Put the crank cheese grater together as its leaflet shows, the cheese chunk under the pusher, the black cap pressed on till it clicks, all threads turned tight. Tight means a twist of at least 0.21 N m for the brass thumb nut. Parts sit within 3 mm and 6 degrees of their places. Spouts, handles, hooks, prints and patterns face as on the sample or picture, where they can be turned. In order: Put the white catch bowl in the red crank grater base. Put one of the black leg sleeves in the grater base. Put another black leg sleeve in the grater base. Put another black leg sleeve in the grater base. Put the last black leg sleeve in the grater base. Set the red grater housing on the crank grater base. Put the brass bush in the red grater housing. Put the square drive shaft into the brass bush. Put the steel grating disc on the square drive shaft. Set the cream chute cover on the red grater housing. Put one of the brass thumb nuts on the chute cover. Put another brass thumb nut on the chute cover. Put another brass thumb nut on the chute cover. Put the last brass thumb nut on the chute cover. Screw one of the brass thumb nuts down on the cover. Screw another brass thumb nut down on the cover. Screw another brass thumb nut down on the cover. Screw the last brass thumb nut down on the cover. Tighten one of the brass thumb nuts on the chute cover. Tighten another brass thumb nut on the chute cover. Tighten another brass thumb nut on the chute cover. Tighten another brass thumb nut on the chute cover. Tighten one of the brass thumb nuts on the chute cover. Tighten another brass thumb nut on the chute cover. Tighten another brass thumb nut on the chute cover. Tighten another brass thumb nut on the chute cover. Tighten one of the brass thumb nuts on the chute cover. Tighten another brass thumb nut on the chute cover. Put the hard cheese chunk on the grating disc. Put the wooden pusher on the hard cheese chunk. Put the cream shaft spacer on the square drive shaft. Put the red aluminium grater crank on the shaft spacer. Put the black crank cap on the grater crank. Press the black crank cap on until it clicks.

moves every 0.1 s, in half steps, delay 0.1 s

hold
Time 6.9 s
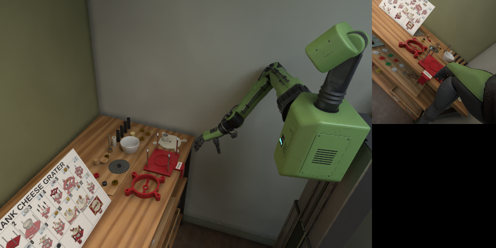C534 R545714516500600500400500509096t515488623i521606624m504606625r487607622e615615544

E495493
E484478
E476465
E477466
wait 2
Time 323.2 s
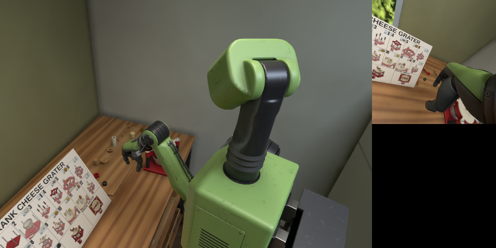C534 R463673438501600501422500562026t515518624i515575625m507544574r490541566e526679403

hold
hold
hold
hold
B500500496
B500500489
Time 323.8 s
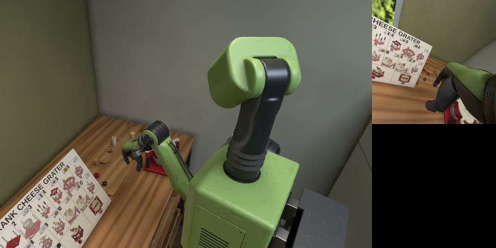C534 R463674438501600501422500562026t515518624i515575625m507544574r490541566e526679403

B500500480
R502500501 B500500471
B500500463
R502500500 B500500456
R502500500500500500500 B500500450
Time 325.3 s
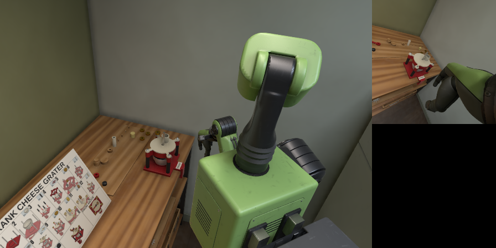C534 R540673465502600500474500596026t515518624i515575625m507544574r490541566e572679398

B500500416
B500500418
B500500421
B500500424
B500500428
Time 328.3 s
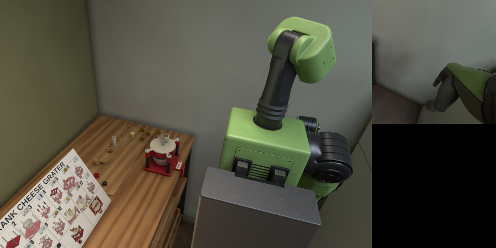C534 R626674479501600499535501594026t515518624i515575625m507544574r490541566e611679407

B500500500
B501500499
B503500499
B504500500
B505500500
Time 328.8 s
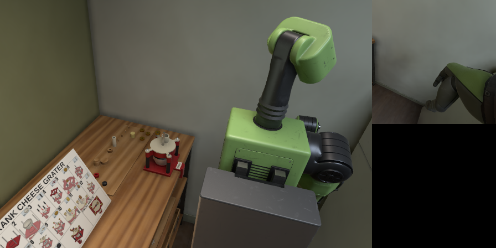C534 R626674479502600499535500594026t515518624i515575625m507544574r490541566e612679408

B506500500
B507500500
B507500501
B508500501
B509500501
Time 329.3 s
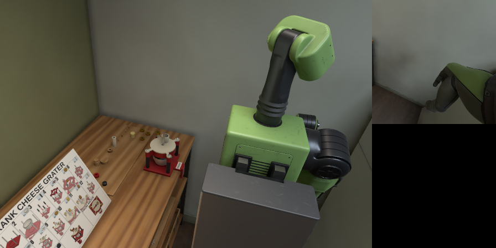C534 R627674482502600499535500594026t515518624i515575625m507544574r490541566e612679411

B509500500
B509500500
B510500501
B511500501
B511500501
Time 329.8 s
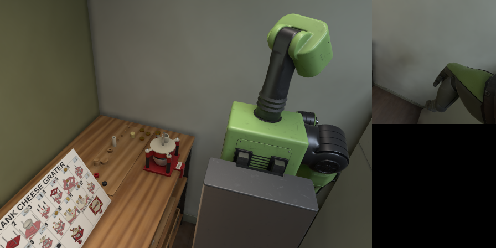C534 R628674488502600499535500594026t515518624i515575625m507544574r490541566e614679417

B511500501
B511500501
B511500500
B511500500
B510500500
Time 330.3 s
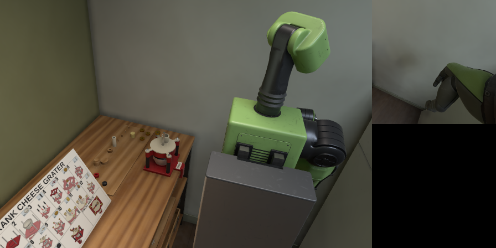C534 R629674494502600499535500594026t515518624i515575625m507544574r490541566e615679422

B510500501
B510500501
B510500501
B509500500
B509500500
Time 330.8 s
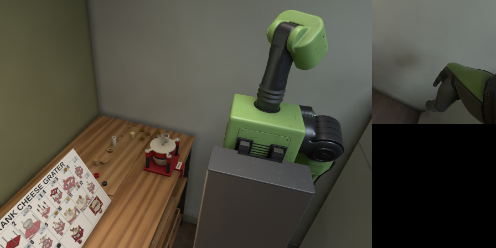C534 R630674499502600499534500594026t515518624i515575625m507544574r490541566e616679428

B508500500
B508500501
B507500501
B506500501
B505500500
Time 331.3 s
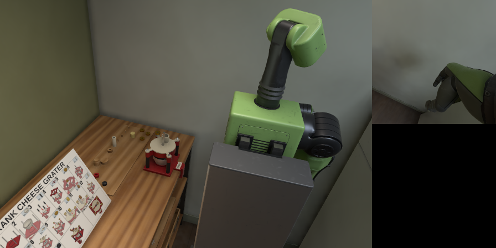C534 R631674503502600499534500594026t515518624i515575625m507544574r490541566e617679432

B504500500
B503500500
B502500500
B502500500
hold
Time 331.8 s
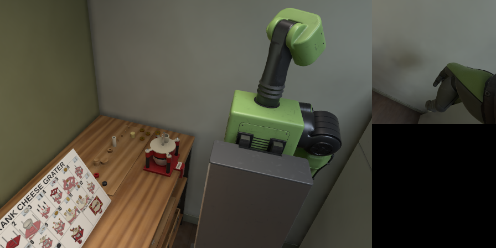C534 R631674504502600499534500594026t515518624i515575625m507544574r490541566e617679433

hold
hold
hold
hold
hold
hold
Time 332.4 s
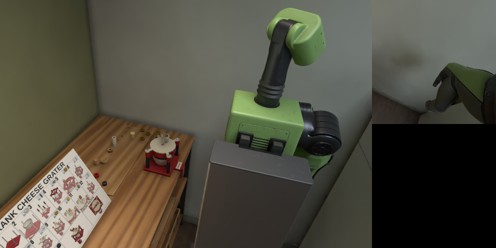C534 R631674505502600499534500594026t515518624i515575625m507544574r490541566e617679433

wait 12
B495500500
B482500500
B468500500
B463500500
B469500500
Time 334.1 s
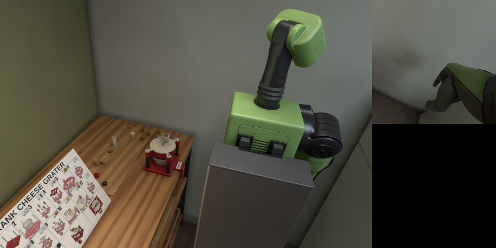C534 R630674499501600499534501594026t515518624i515575625m507544574r490541566e616679427

B484500500
hold
hold
hold
hold
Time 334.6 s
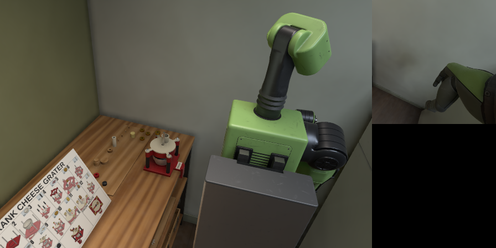C534 R628674491502600499534500594026t515518624i515575625m507544574r490541566e614679419

hold
hold
hold
hold
hold
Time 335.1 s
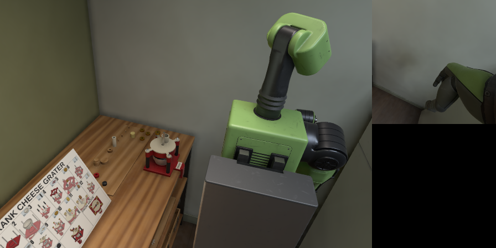C534 R628674490502600499534500594026t515518624i515575625m507544574r490541566e614679419

B500500499
B500500490
B500500475
B500500463
R503500499 B500500464
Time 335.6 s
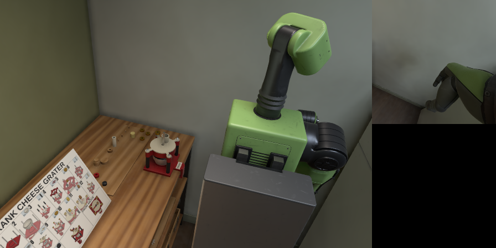C534 R631674488502600499537500593026t515518624i515575625m507544574r490541566e615679417

B500500478
hold
R496500503
hold
hold
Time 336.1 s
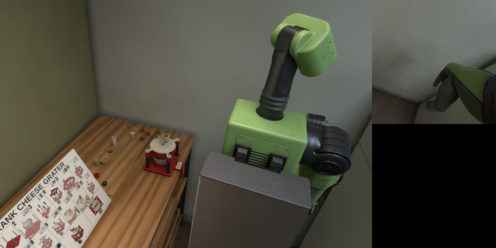C534 R638674482501600499544500590026t515518624i515575625m507544574r490541566e617679413

hold
hold
B506500500
B518500499
B534500499
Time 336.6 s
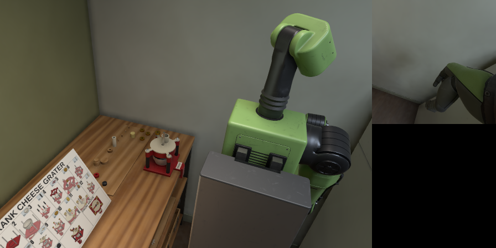C534 R638673483502600499543500590026t515518624i515575625m507544574r490541566e618679416

B546500499
B554500499
B556500499
B551500499
B541500499
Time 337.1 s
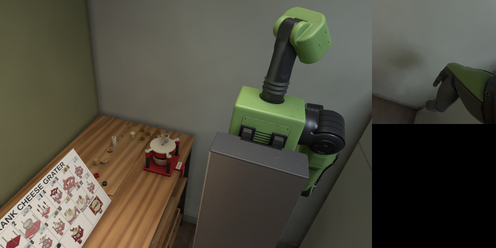C534 R648674509501600499544500590026t515518624i515575625m507544574r490541566e627679441

B527500499
B512500500
B502500504
B499500511
B499500520
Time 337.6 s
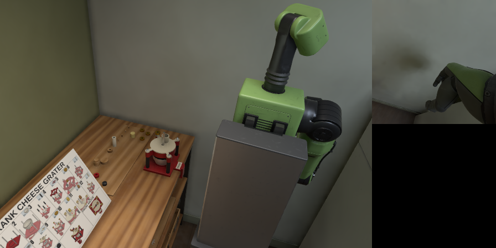C534 R651674518501600499544500590026t515518624i515575625m507544574r490541566e630679448

B500500528
R500502507 B500500536
B500500544
B500500550
R497498498 B500500556
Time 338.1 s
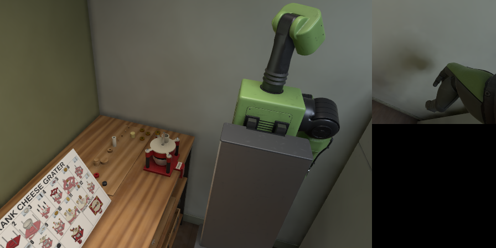C534 R639674526501600499533500594026t515518624i515575625m507544574r490541566e626679455

B500500562
B500500568
B500500572
B500500576
B500500579
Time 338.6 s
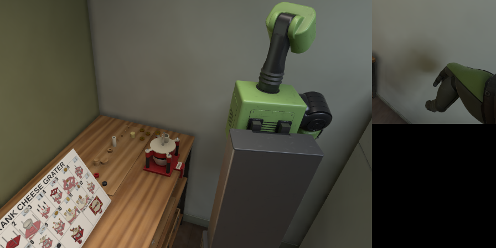C534 R611674540501600500510500599026t515518624i515575625m507544574r490541566e615679468

R497500500 B500500582
B500500584
B500500585
B500500585
B500500584
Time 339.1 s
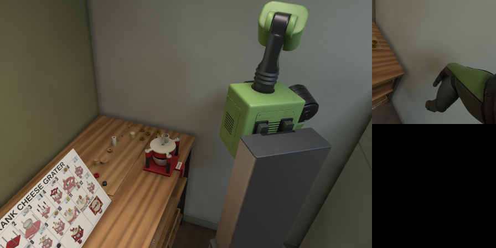C534 R572674548501600500479500598026t515518624i515575625m507544574r490541566e598679480

B500500582
B500500580
B500500577
B500500573
B500500568
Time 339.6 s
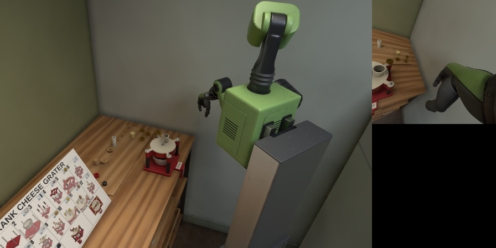C534 R529674543501600500449500586026t515518624i515575625m507544574r490541566e574679487

B500500563
B500500557
B500500551
R502500500 B500500544
B500500536
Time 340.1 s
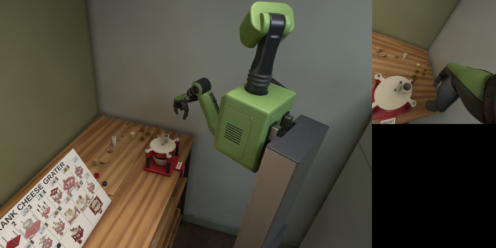C534 R505674533501600501433500574026t515518624i515575625m507544574r490541566e562679487

B500500528
B500500521
B500500513
R502500500
hold
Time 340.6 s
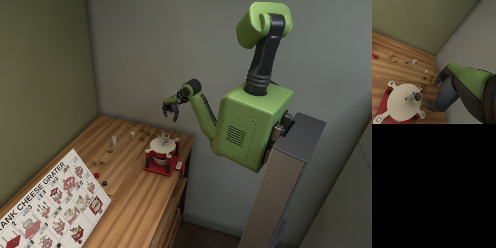C534 R494674526501600501426500567026t515518624i515575625m507544574r490541566e555679487

hold
hold
hold
R498500502t500499500i500501500
R490504510t500498500i500502500
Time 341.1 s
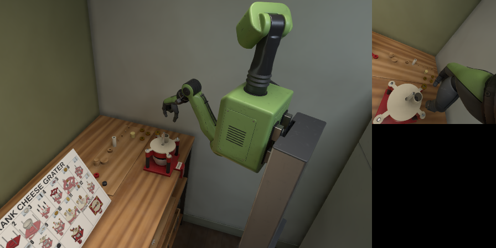C534 R494674526501600501426500567027t515518624i515575625m507544574r490541566e555679487

R477510522
R464518533
R454524543500502500500
R444532551
R438536558500502502500
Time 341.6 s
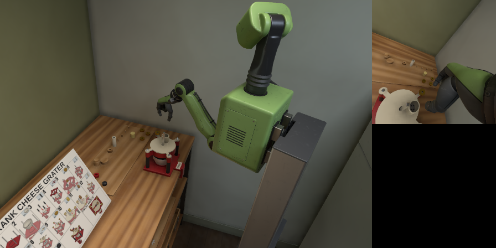C534 R484679536502600501426501568029t515516624i515577625m507544574r490541566e550676491

R436542560
R438546560502502502500
R442548559
R446548558500502502500
R451548553500502502500
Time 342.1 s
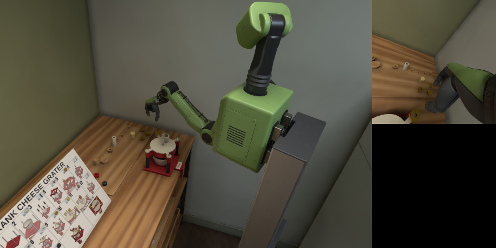C534 R468691551501600500428501569029t515516624i515577625m507544574r490541566e542670497

R454550549500502502500
R461550545502502502500
R467548540502502502500
R474544533500502502500
R480536526
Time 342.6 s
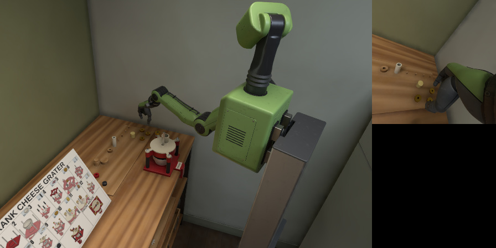C534 R458704562501600500429501570029t515516624i515577625m507544574r490541566e534662503

R488526518
R493518513
hold
R500502502
hold
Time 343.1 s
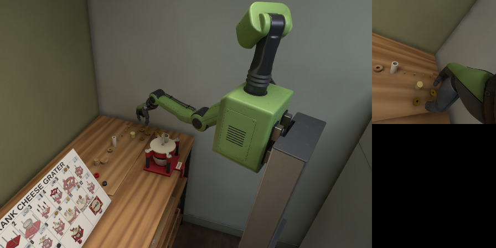C534 R456709565500600500429500571029t515516624i515577625m507544574r490541566e532659505

hold
R500502500
R500514500e500516500
R500530500e500534500
R500544500e500546500
R500552500e500546500
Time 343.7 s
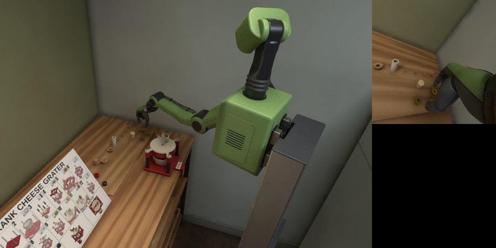C534 R456715565500600500429500571029t515516624i515577625m507544574r490541566e532665505

R500554500e500544500
R500550500e500542500
R498540500e500542500
R498538500e500544500
R500542500e500546500
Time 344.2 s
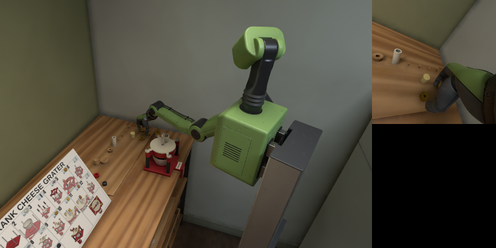C534 R456727565500600500429500570029t515516624i515577625m507544574r490541566e532677505

R500540500e502546498
R500528500e502540500
hold
hold
hold
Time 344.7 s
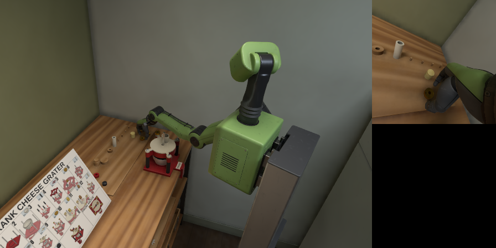C534 R456733565500600500429500571029t515516624i515577625m507544574r490541566e532684505

hold
R500502500
R498506502
R493512503500500502500
R493516503
R498520502
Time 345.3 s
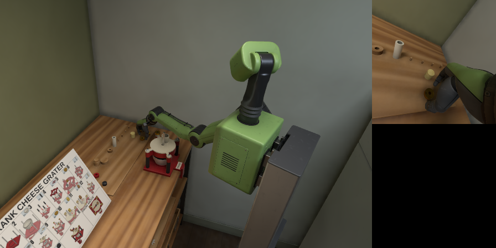C534 R455735566500600500429500571029t515516624i515577625m507544574r490541566e531683505

R500518500
R500514500
R500508500
hold
hold
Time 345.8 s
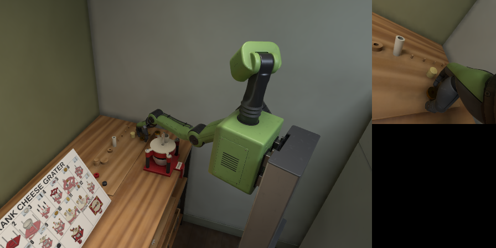C534 R455739566500600500429500571029t515516624i515577625m507544574r490541566e531683505

hold
Rt500505500i500496500
hold
Rt500505500i500496500
Rt500504500i500496500
Rt500504500i500496500
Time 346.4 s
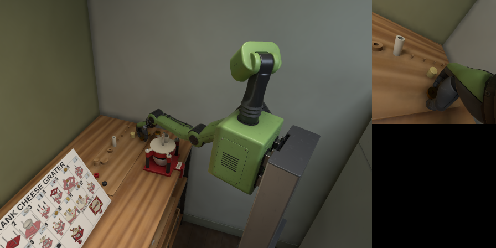C534 R455739566500600500429500571021t516522624i515572625m507544574r490541566e531683505

Rt500504500i500496500
Rt500504500i500496500
Rt500504500i500496500
Rt500501500i500496500
Rt499503499i500498499
Rt500507498i501494498m500500498r500500498
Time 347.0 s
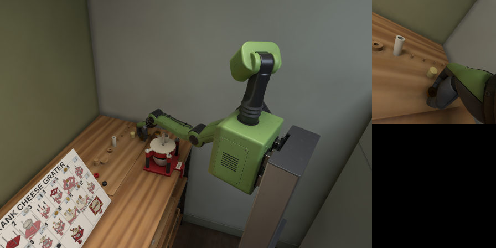C534 R455738566500600500429500571015t516525625i515568626m507544574r490541566e531683505

Rt501512497i502490497m500500497r500500497
Rm500500497
Ri501490498m500500497r500500497
Rt501508498i501492498m500500497r500500497
Rt501504499i500495499m500500497
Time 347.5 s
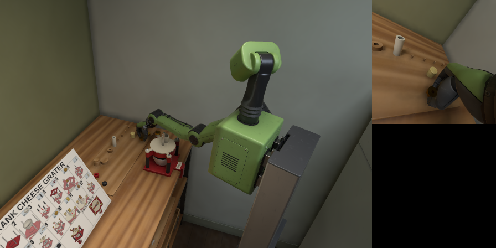C534 R455739566500600500429500571013t515527624i516567625m507544569r490541561e531683505

Rt500503499i500497499m500500497r500501497
R500492500r500501498
R500484500
R500474500
R500466498
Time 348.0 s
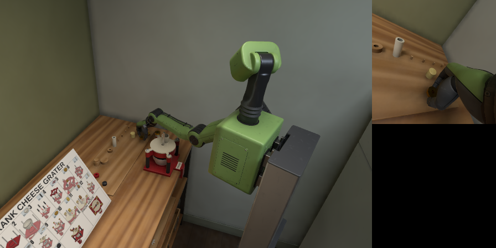C534 R455736566500600500429500571014t515527624i515568625m507544566r490542559e531683505

R500450498500502500500
R503436495
R509420486i501495500r500500501
R518414475t501506499i501494499
R523418472t501507499i501493499m500501499r500501499
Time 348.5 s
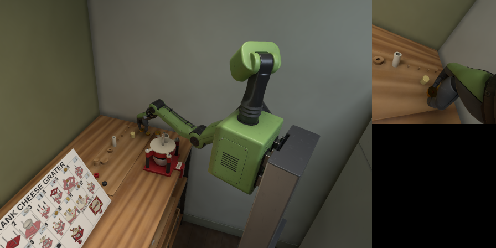C534 R457718563499600500430499571014t515527624i515568625m507544566r490542559e533685504

R523432472t501508499i501492498m500501498r500501498
R519450478t501509498i501491498m500501498
R514464483t501510498i501490498m500500498r500501498
R506482489
R501494496t501511497i501489497
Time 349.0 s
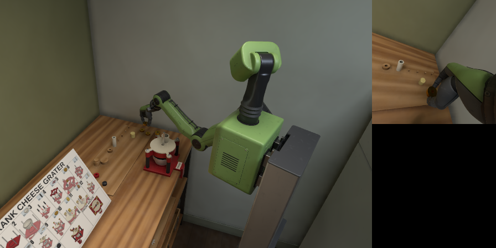C534 R461705558499600500430499571013t516527624i515567625m507545564r490543556e534687503

Rm500500499
hold
hold
B500500505
B500500520
R498500498500498500500 B500500539
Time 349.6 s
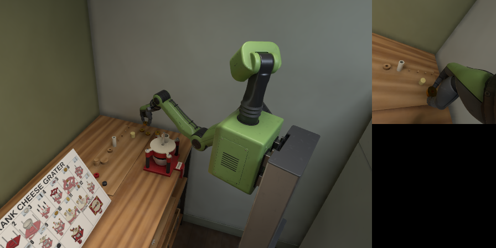C534 R460705557500600500429500571013t516527624i515567625m507545563r490543556e532687502

R497500497 B500500552
R497500497t500509498i501491498 B500500555
Rt500505499i501495499 B500500549
Rt500504499i501496499m500500502r500499501 B500500534
R504498502500500500500m500500503r500499502
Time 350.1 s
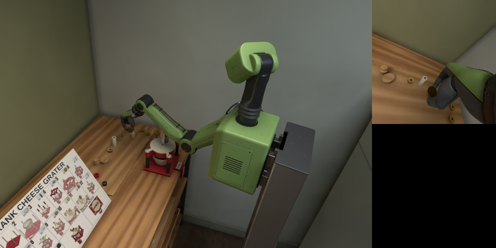C534 R437705535500600500417500556014t516527624i515567625m507545563r490543556e518687495

R503498503
Rm500499502r500499502
R500500500
hold
hold
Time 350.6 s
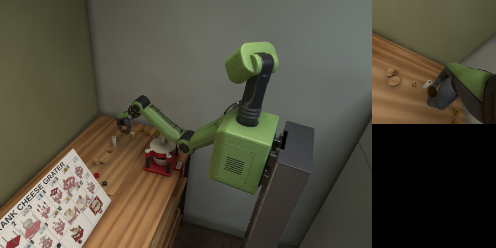C534 R436705535500600500417500555014t516527624i515567625m507544566r490542559e518687495

hold
R503498499
R508496491
R517494481500498500500
R529492469500496500500
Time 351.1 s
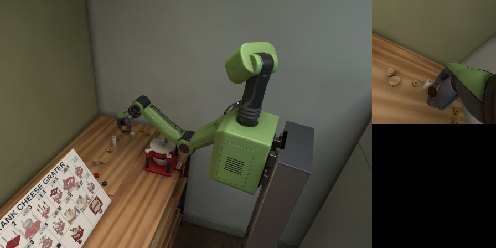C534 R437705533500600500417500555014t516527624i515567625m507544566r490542559e519688494

R539488460500494500500
R552484451500494500500
R562482444500494500500t500505499i501494499
R570482439500492500500t500507499i501493499
R572482440500492500500t500508499i501492499m500501499r500501499
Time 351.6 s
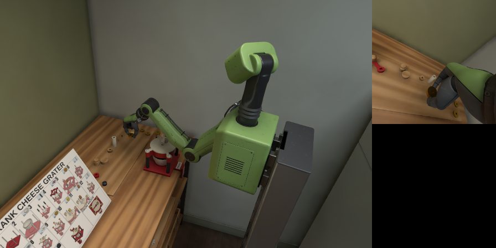C534 R448702523499600501414499552014t516527624i515567625m507544566r490542559e526695489

R573482443500494500500t500509498i501491498m500501498r500501498
R572486446498494499500t500510497i501490497
R558504458t501511497i502489497m500500498r500501498
R539522471498498499500
R519530487500498500500i501490497
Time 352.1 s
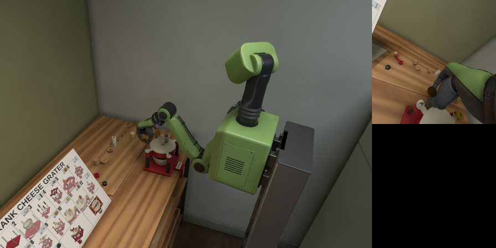C534 R468699508499600501412498547013t515527624i516566625m507545564r490543556e539704480

R506530496m500501499
R500520500t501507499i501493499
Rt501504499i501496499m500500501r500499501
Rm500499502r500499502
Rt500505499m500499503
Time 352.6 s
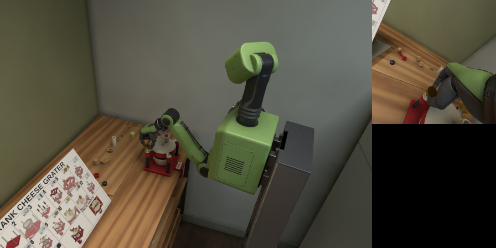C534 R469704507498600501411498546014t516527624i515567625m507545563r490543557e543705478

Rr500499502
hold
hold
R502504501
R502506501498502499500
